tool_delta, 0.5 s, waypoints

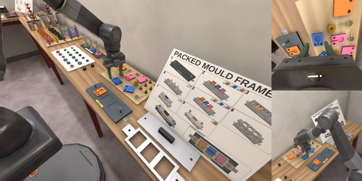R -106 422 561, 0 100 -1, 86 1 52, 54. Camera 482, 1 69 72, 100 -2 0

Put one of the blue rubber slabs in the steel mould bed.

R501506506500500494500
